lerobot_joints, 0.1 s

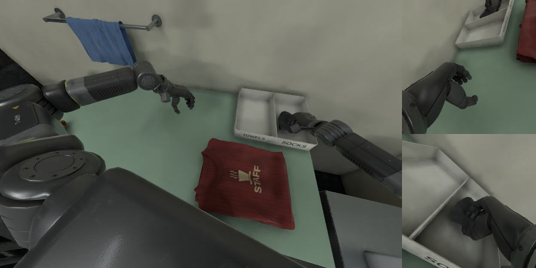R joints 68 43 -86 83 38 -33 47, 623 -187 38, 23 8 -97, 92 30 24, 29, tips 14 25 124, 21 69 125, 4 69 125, -13 69 122, -28 71 110. L joints 58 77 -61 117 77 -52 7, 432 297 132, 0 0 -100, -84 54 0, 46, tips 15 -16 124, 21 -77 125, 4 -77 125, -13 -78 121, -28 -80 109. Torso joints 299. Base. Head 26 54. Camera 74 32 578, 49 25 -83, 43 -90 -2
{"right_j1.pos": 68.4, "right_j2.pos": 42.6, "right_j3.pos": -85.7, "right_j4.pos": 83.2, "right_j5.pos": 38.5, "right_j6.pos": -32.8, "right_j7.pos": 46.6, "right_grip.pos": 30, "right_thumb_x.pos": 14.4, "right_thumb_y.pos": 25.3, "right_thumb_z.pos": 124.3, "right_index_x.pos": 21.1, "right_index_y.pos": 68.7, "right_index_z.pos": 125.2, "right_middle_x.pos": 4.0, "right_middle_y.pos": 68.9, "right_middle_z.pos": 124.7, "right_ring_x.pos": -12.6, "right_ring_y.pos": 68.9, "right_ring_z.pos": 121.8, "right_little_x.pos": -27.8, "right_little_y.pos": 70.8, "right_little_z.pos": 109.6, "left_j1.pos": 58.1, "left_j2.pos": 76.9, "left_j3.pos": -61.5, "left_j4.pos": 117.0, "left_j5.pos": 77.3, "left_j6.pos": -52.2, "left_j7.pos": 6.7, "left_grip.pos": 48, "left_thumb_x.pos": 15.0, "left_thumb_y.pos": -16.4, "left_thumb_z.pos": 124.1, "left_index_x.pos": 21.2, "left_index_y.pos": -77.2, "left_index_z.pos": 125.2, "left_middle_x.pos": 3.6, "left_middle_y.pos": -77.0, "left_middle_z.pos": 125.3, "left_ring_x.pos": -12.7, "left_ring_y.pos": -77.6, "left_ring_z.pos": 121.5, "left_little_x.pos": -28.0, "left_little_y.pos": -79.5, "left_little_z.pos": 109.1, "t1.pos": 299.3, "forward.pos": 0.0, "left.pos": 0.0, "turn_left.pos": 0.0, "pan.pos": 25.7, "tilt.pos": 54.4}

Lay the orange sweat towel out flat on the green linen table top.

{"right_j1.pos": 69.8, "right_j2.pos": 42.8, "right_j3.pos": -86.5, "right_j4.pos": 83.9, "right_j5.pos": 41.0, "right_j6.pos": -34.6, "right_j7.pos": 45.3, "right_grip.pos": 35, "right_thumb_x.pos": 15.4, "right_thumb_y.pos": 22.3, "right_thumb_z.pos": 124.3, "right_index_x.pos": 21.1, "right_index_y.pos": 71.5, "right_index_z.pos": 125.1, "right_middle_x.pos": 4.0, "right_middle_y.pos": 70.9, "right_middle_z.pos": 124.7, "right_ring_x.pos": -12.6, "right_ring_y.pos": 71.8, "right_ring_z.pos": 121.8, "right_little_x.pos": -27.8, "right_little_y.pos": 73.7, "right_little_z.pos": 109.6, "left_j1.pos": 58.1, "left_j2.pos": 76.9, "left_j3.pos": -61.5, "left_j4.pos": 117.0, "left_j5.pos": 77.3, "left_j6.pos": -52.2, "left_j7.pos": 6.7, "left_grip.pos": 48, "left_thumb_x.pos": 15.1, "left_thumb_y.pos": -16.1, "left_thumb_z.pos": 124.1, "left_index_x.pos": 21.1, "left_index_y.pos": -76.5, "left_index_z.pos": 125.2, "left_middle_x.pos": 3.6, "left_middle_y.pos": -76.6, "left_middle_z.pos": 125.3, "left_ring_x.pos": -12.6, "left_ring_y.pos": -76.9, "left_ring_z.pos": 121.5, "left_little_x.pos": -27.9, "left_little_y.pos": -79.7, "left_little_z.pos": 109.1, "t1.pos": 299.3, "forward.pos": -0.1, "left.pos": 0.2, "turn_left.pos": 0.0, "pan.pos": 25.7, "tilt.pos": 54.4}
